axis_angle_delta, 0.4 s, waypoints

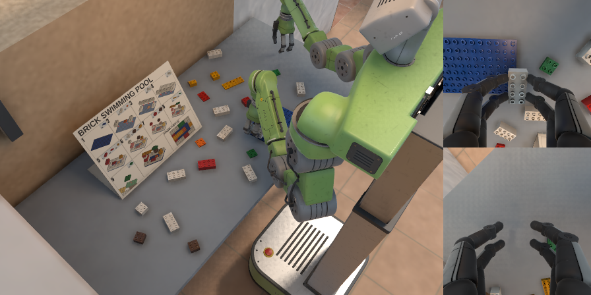R 581 -473 65, 0 0 -100, -83 56 0, 45, tips 18 -31 147, 18 30 147, -18 31 147, -18 -31 147. L 387 -32 57, 0 1 -100, -10 99 1, 26, tips 18 22 146, 18 -21 146, -18 -21 146, -18 21 146. Base. Camera -88 746 1249, 36 -43 -82, -77 -64 0

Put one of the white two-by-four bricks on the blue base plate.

right position: 0.0 0.0 0.0; gripper: 4.5; thumb: 0.0 0.0 0.0; index: 0.0 0.0 0.0; middle: 0.0 0.0 0.0; ring: 0.0 0.0 0.0
left position: -1.6 -1.8 -1.6; rotation: -0.87 0.49 0.01 0.5; gripper: 1.1; thumb: 0.0 -1.3 -0.5; index: 0.0 1.9 -0.7; middle: 0.0 1.9 -0.7; ring: 0.0 -2.0 -0.8
base: 0.0 0.0 0.0
